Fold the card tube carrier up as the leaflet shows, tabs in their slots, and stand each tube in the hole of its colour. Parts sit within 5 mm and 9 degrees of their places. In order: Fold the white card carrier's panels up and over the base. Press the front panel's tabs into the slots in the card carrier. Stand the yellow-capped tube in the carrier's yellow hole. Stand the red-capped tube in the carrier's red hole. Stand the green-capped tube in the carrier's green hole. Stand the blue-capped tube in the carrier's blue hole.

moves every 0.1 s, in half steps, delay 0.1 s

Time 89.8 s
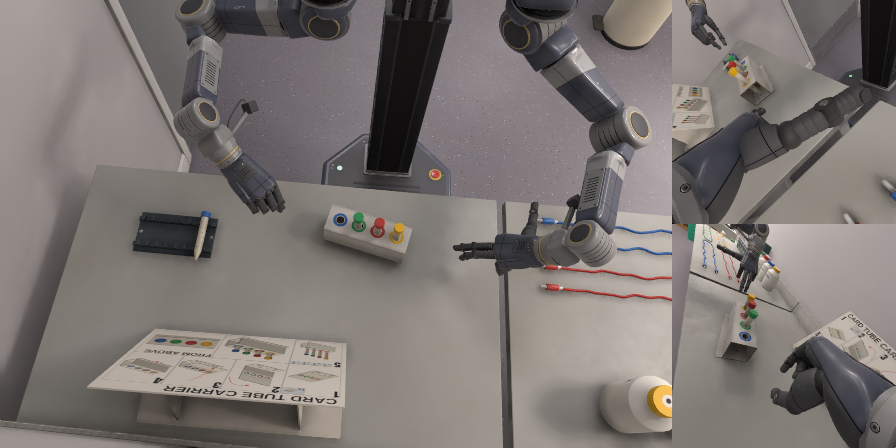C567 R467757372521596483571473435015t515526624i515568625m507544574r490540566l479540559e427727471 L597777348507600498595493469064t623481541i521458564m504347602r484364602l483460555e652735404

R446506517476480522500e510514519
R445506516476480522500e509512518
R446506514476480522500
R445508516476482522500
R445508516475482523500
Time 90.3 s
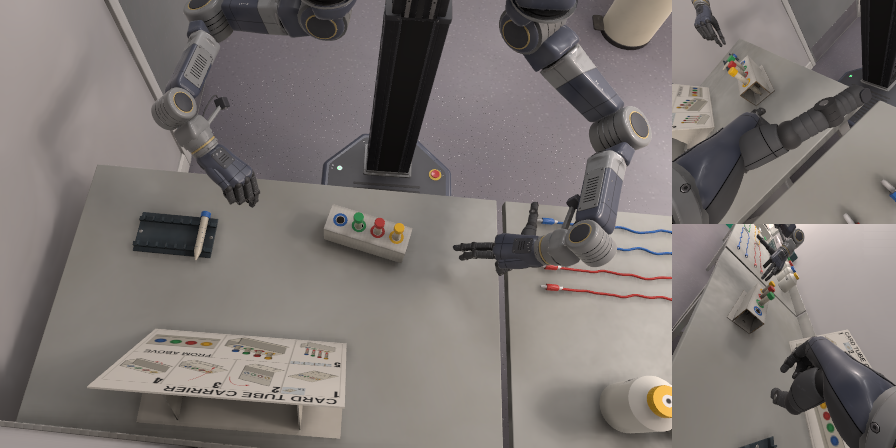C567 R451759375506593464586476455015t515526624i515568625m507544574r490540566l479540559e430731478 L597777348507600498595493469064t623481541i521458564m504347602r484364602l483460555e652735404

R445510516476480525500
R446514517478480523500e509512511
R447518516476482522500e511514512
R451530514476482522500e515522507
R456544512476480522500e517528504
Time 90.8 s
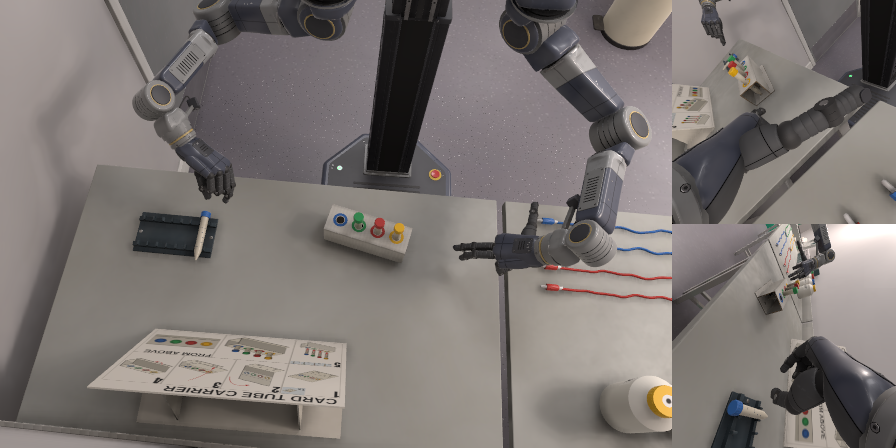C567 R435763378496583444596488475015t515526624i515568625m507544574r490540566l479540559e434737482 L597777348507600498595493469064t623481541i521458564m504347602r484364602l483460555e652734404

R464550511479482519500e517528501
R475548508484488515500e516526500
R488532505491492511500
R496512505
hold
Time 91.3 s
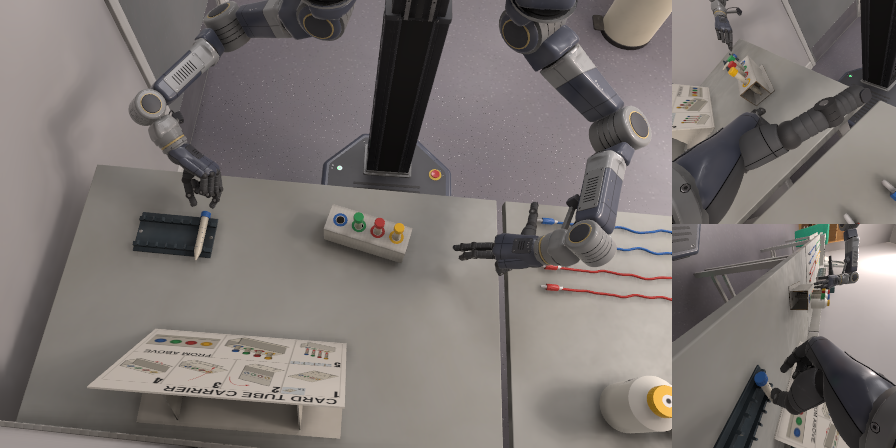C567 R426774380493571430599500490015t515526624i515568625m507544574r490540566l479540559e438743482 L597777348507600498595493469064t623481541i521458564m504347602r484364602l483460555e652734404

hold
hold
R500512494
R500524487
R500528487
R501528490
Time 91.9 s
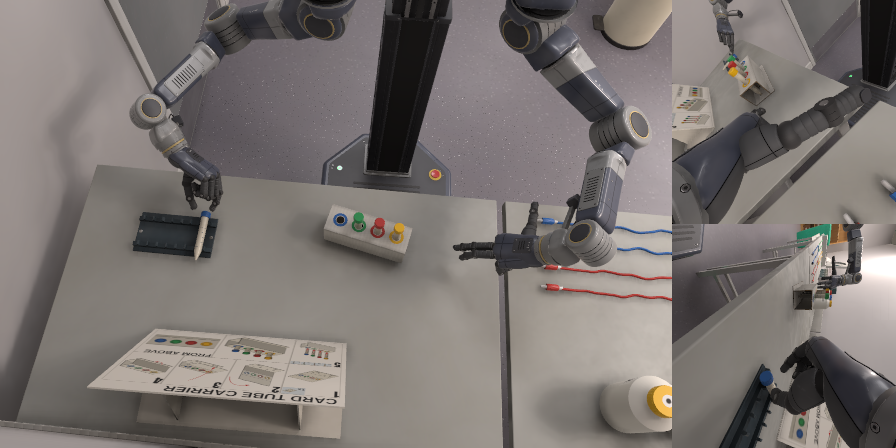C567 R426777379493571430599500490015t515526624i515568625m507544574r490540566l479540559e438745481 L597777348507600498595493469064t623481541i521458564m504347602r484364602l483460555e652734404

R501526496
R502520501
R502510501
hold
R502500501
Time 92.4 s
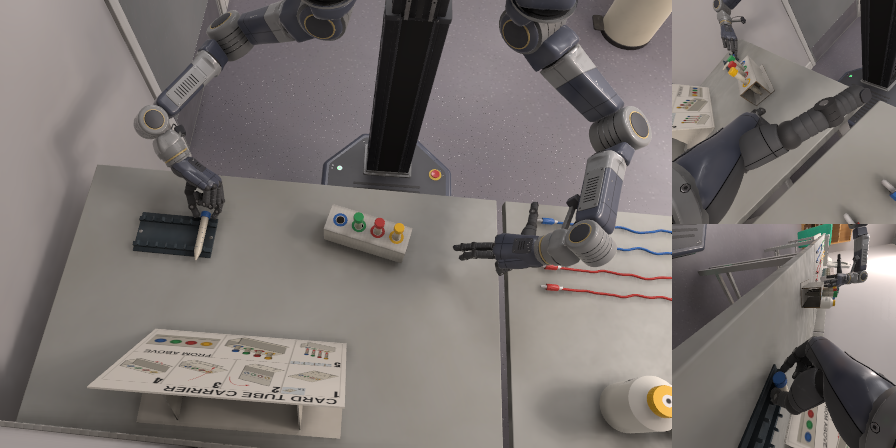C567 R426783377493571430599500490015t515526624i515568625m507544574r490540566l479540559e439747479 L597777348507600498595493469064t623481541i521458564m504347602r484364602l483460555e652734404

hold
Rt500504500i500497500
hold
Rt500504500i500496500
Rt500504500i500496500
Ri500496500
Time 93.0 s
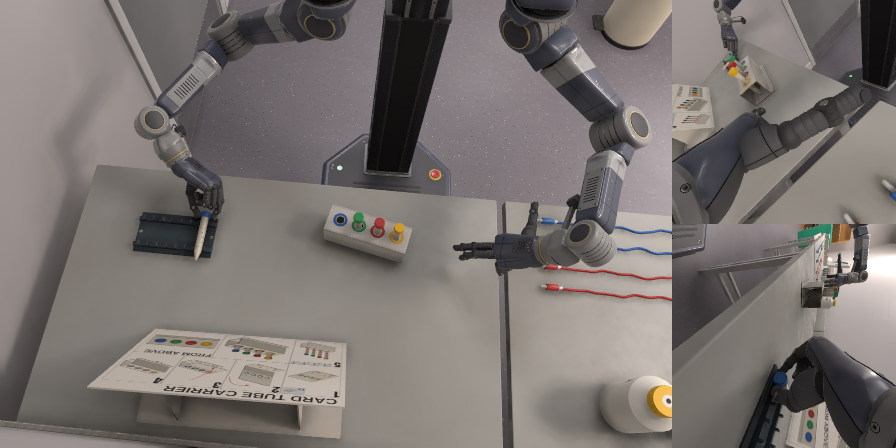C567 R426783377493571430599500490010t516530624i515565625m507544574r490540566l479540559e439747479 L597777348507600498595493469064t623481541i521458564m504347602r484364602l483460555e652734404

Rt500501500i500499500
Rt500506498i501494498m500500499r500500499l500500499
Rt501511496i502489496m500500497r500500497l500500497
Rt501513496i502487496
Rt501513496m500500497r500500497l501501498
Rm500500497r500500497l501501498
Rm500500497l501501498
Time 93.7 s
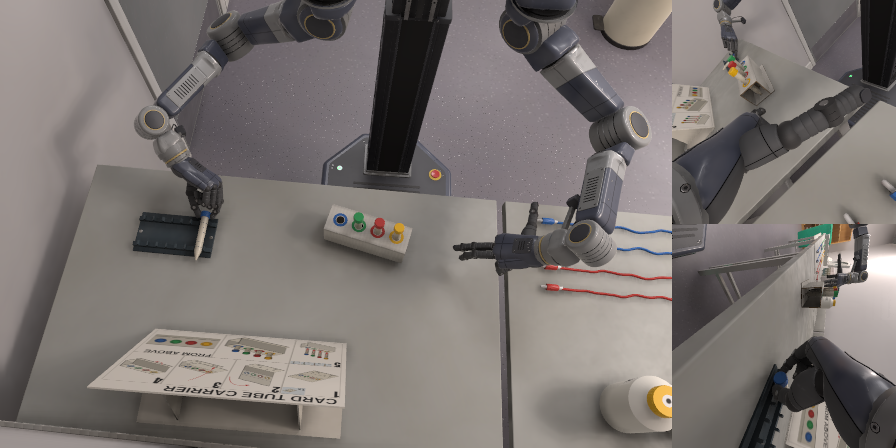C567 R426783377493571430599500490007t515531624i516563625m507544570r490540562l479540556e439747479 L597777348507600498595493469064t623481541i521458564m504347602r484364602l483460555e652734404

R502494501500502500500m500500497r500500497l500500498e496492502
R503470503503504497500e489482504
R509444502506506492500m500500497r500501497l500500498e483474504
R527428502513510488500
R546428502520514483500m500500497l500501498
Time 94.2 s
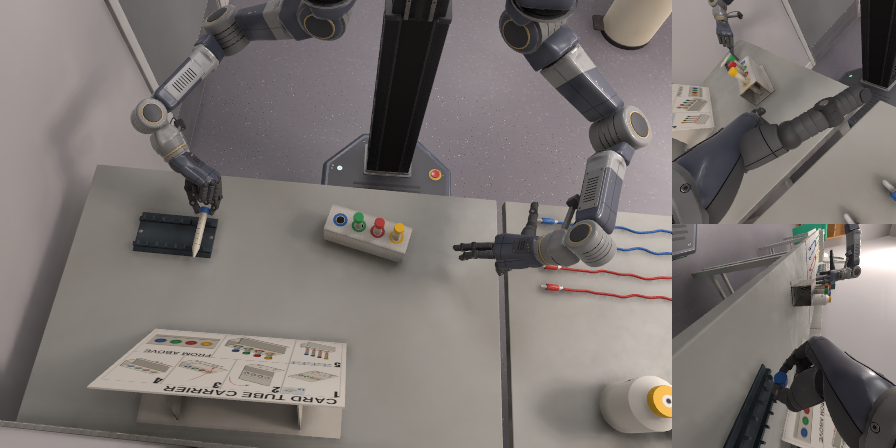C567 R427775377493574433599497486007t515532624i516563625m507544566r490540558l479541553e437744480 L597777348507600498595493469064t623481541i521458564m504347602r484364602l483460555e652734404

R558440502522518480500m500501498r500501499
R564454502524520478500e488474505
R564462502524520478500e485472503
R561464499522518477500m500500499r499501499e484474497
R559464498522518477500
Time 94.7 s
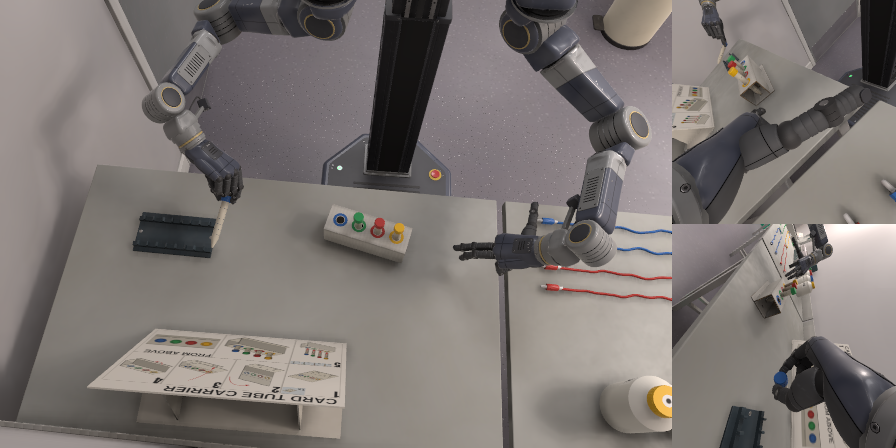C567 R444762378498588452593483467007t515532624i516563625m507545563r490542557l478542551e433736482 L597777348507600498595493469064t623481541i521458564m504347602r484364602l483460555e652734404

R558466497524520478500
R558466494524520478500
R555466494522518477500e483470480
R553468493522518477500
R552470491524520478500
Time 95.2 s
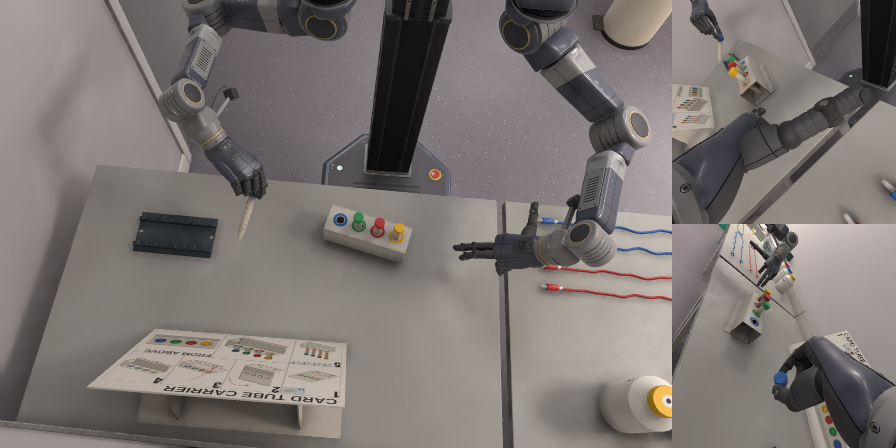C567 R459753377511595472581475447007t515532624i516563625m507545562r490542556l478542551e429729478 L597777348507600498595493469064t623481541i521458564m504347602r484364602l483460555e652735404

R550470490524520478500
R546470489524520478500
R544472488524518478500e486468470
R544474488522518477500e488466471
R542476488522520477500e491474474
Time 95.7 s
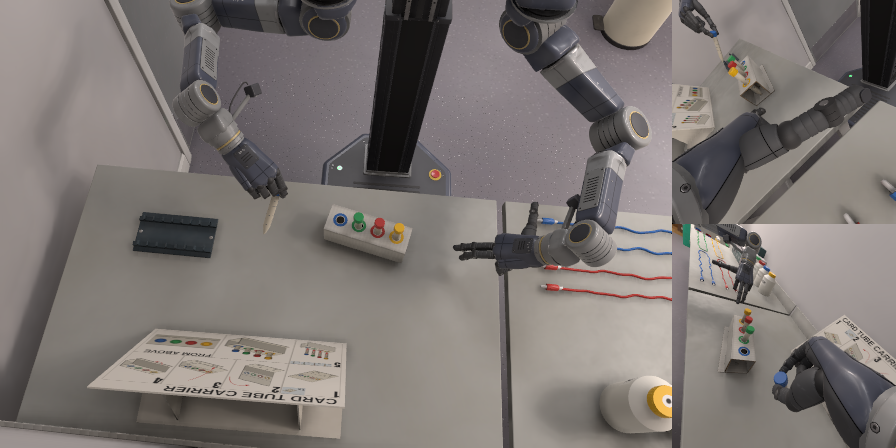C567 R473746374527596491564475428007t515532624i516563625m507545562r490542556l478542551e425721471 L597777348507600498595493469064t623481541i521458564m504347602r484364602l483460555e652734404

R539478488524520478500
R539480488524518478500
R537482487522518480500
R534484487522520480500
R534486487522520477500
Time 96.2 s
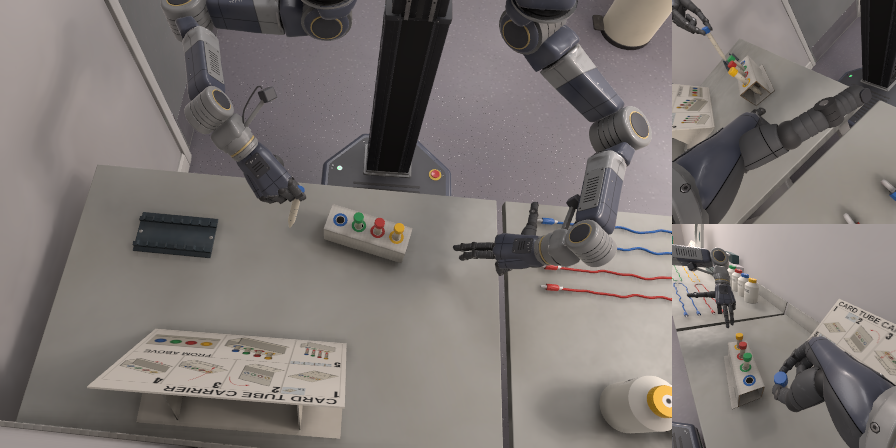C567 R484740371546589505545482413007t515532624i516563625m507545562r490542556l478542551e423714463 L597777348507600498595493469064t623481541i521458564m504347602r484364602l483460555e652734404

R536488489522520477500e497482479
R537492490524520478500
R546500495522518480500
R554506498521516481500
R553512503516512485500e501490477
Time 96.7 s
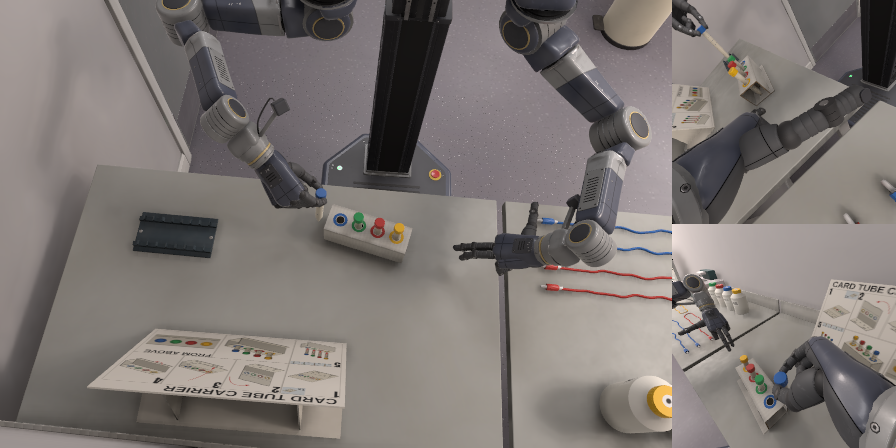C567 R496738368564575513526495404007t515532624i516563625m507545562r490542556l478542551e422710458 L597777348507600498595493469064t623481541i521458564m504347602r484364602l483460555e652735404

R546514505511510491500
R529510506
Rt502512496r500501499
hold
hold
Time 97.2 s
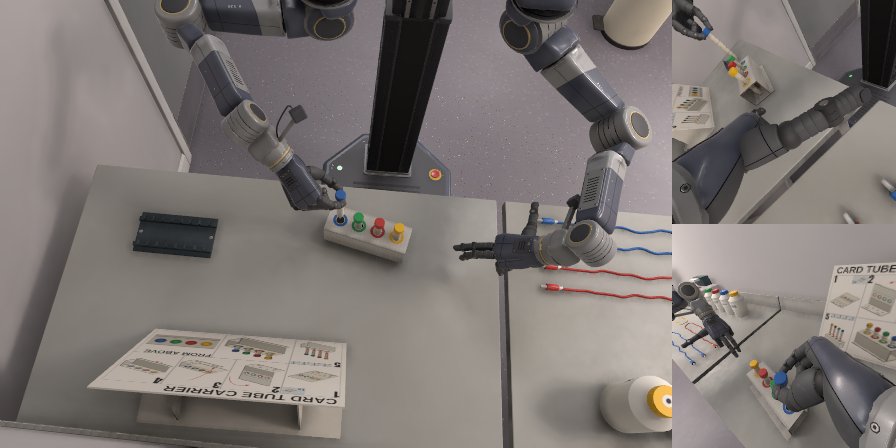C567 R504741369570570515520500402007t516532624i516563625m507545562r490543556l478542551e422708454 L597777348507600498595493469064t623481541i521458564m504347602r484364602l483460555e652734404

hold
R500514503497500497500
R500532503
R499544504497500497500
R500552503
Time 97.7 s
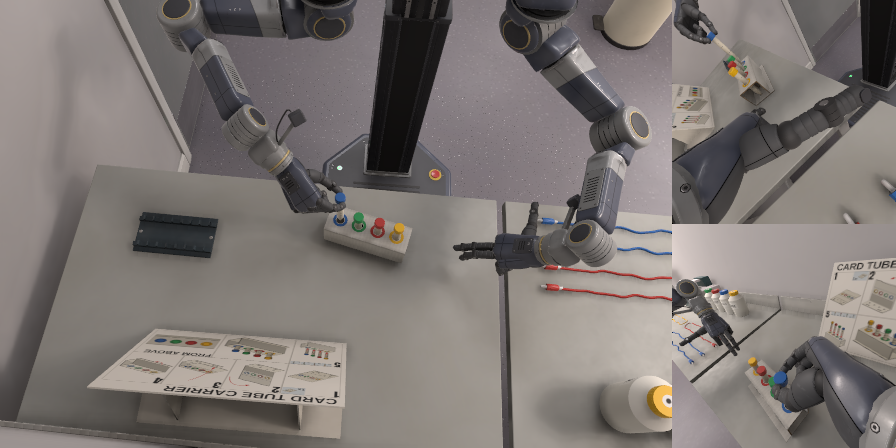C567 R504745369570570514520499402007t516532623i516563625m507545562r490543556l478542551e423712455 L597777348507600498595493469064t623481541i521458564m504347602r484364602l483460555e652734404

R500556503e505534504
R500556503500500500500e506528500
R500546503e506526500
R500532503e505520497
R500516503e503508497
